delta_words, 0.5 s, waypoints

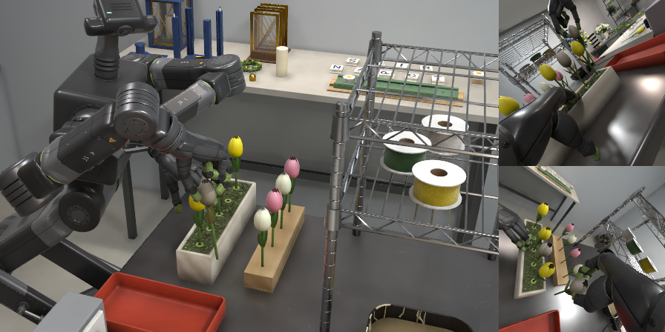R -76 600 980, 12 99 -4, 82 -8 57, 25, tips 15 26 124, 24 66 126, 6 66 125, -10 43 56, -22 42 51. L -130 784 1203, 30 89 -35, -58 46 67, 96, tips 15 12 123, 21 -105 124, 4 -107 126, -13 -107 122, -28 -104 102. Camera 840, 0 49 87, 100 0 0

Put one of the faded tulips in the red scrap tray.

R left 55 down 31 near 45 tipnear 6 ccw 10 tipright 12 close 15t503522494i497485496m500493498r500500500l501499500 L down 3 tipaway 1t500500500i501503501m500500500
